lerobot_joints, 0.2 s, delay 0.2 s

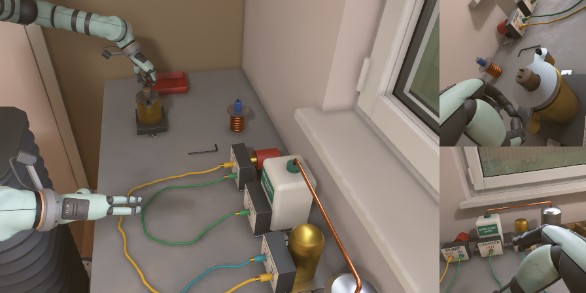R joints -13 39 1 138 50 -59 88, 382 -240 245, 36 70 -61, 89 -45 2, 81, tips 13 -10 103, 18 89 104, 3 90 105. L joints 18 65 -26 88 97 -53 -15, 462 397 114, -1 2 -100, -82 57 2, 0, tips 15 -31 90, 16 -48 91, 6 -38 53. Torso joints 309. Base. Camera 474 -739 751, 16 76 -63, 98 -20 1
{"right_j1.pos": -13.4, "right_j2.pos": 38.8, "right_j3.pos": 1.0, "right_j4.pos": 137.8, "right_j5.pos": 50.0, "right_j6.pos": -59.0, "right_j7.pos": 87.5, "right_grip.pos": 100, "right_thumb_x.pos": 12.6, "right_thumb_y.pos": -10.3, "right_thumb_z.pos": 103.3, "right_index_x.pos": 17.8, "right_index_y.pos": 89.0, "right_index_z.pos": 104.3, "right_middle_x.pos": 3.4, "right_middle_y.pos": 89.6, "right_middle_z.pos": 105.3, "left_j1.pos": 17.7, "left_j2.pos": 65.1, "left_j3.pos": -26.3, "left_j4.pos": 88.1, "left_j5.pos": 96.5, "left_j6.pos": -53.1, "left_j7.pos": -14.7, "left_grip.pos": 0, "left_thumb_x.pos": 15.0, "left_thumb_y.pos": -31.1, "left_thumb_z.pos": 89.6, "left_index_x.pos": 15.5, "left_index_y.pos": -47.9, "left_index_z.pos": 91.4, "left_middle_x.pos": 5.6, "left_middle_y.pos": -37.6, "left_middle_z.pos": 52.8, "t1.pos": 309.3, "forward.pos": 0.0, "left.pos": 0.0, "turn_left.pos": 0.0}

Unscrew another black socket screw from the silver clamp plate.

{"right_j1.pos": -13.4, "right_j2.pos": 38.9, "right_j3.pos": 1.0, "right_j4.pos": 137.8, "right_j5.pos": 50.0, "right_j6.pos": -59.1, "right_j7.pos": 87.6, "right_grip.pos": 100, "right_thumb_x.pos": 12.6, "right_thumb_y.pos": -10.3, "right_thumb_z.pos": 103.3, "right_index_x.pos": 17.8, "right_index_y.pos": 89.0, "right_index_z.pos": 104.3, "right_middle_x.pos": 3.4, "right_middle_y.pos": 89.6, "right_middle_z.pos": 105.3, "left_j1.pos": 10.3, "left_j2.pos": 53.0, "left_j3.pos": -17.0, "left_j4.pos": 103.3, "left_j5.pos": 47.6, "left_j6.pos": -75.1, "left_j7.pos": 67.3, "left_grip.pos": 0, "left_thumb_x.pos": 16.2, "left_thumb_y.pos": -43.7, "left_thumb_z.pos": 82.7, "left_index_x.pos": 18.3, "left_index_y.pos": -34.3, "left_index_z.pos": 82.6, "left_middle_x.pos": 5.5, "left_middle_y.pos": -37.2, "left_middle_z.pos": 53.5, "t1.pos": 308.9, "forward.pos": 0.0, "left.pos": 0.1, "turn_left.pos": 0.0}
